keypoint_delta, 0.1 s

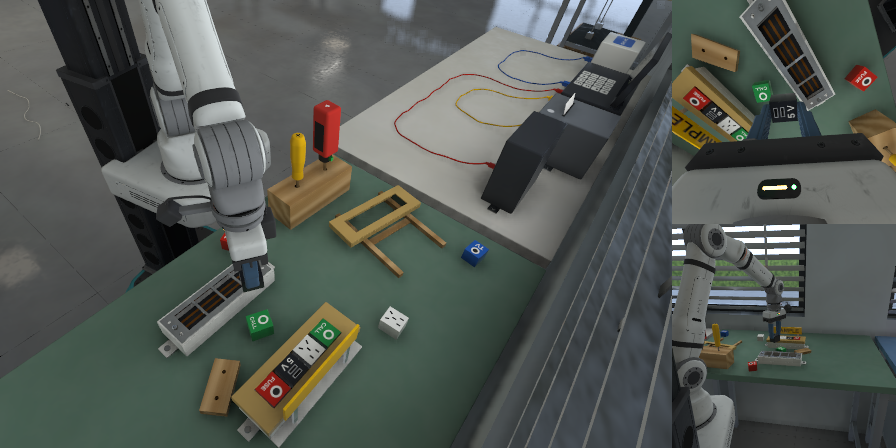R -103 513 380, 0 100 1, -34 -1 94, 37. Camera 631, 5 72 69, 100 -7 0

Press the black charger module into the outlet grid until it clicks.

R458497491492500539504501462
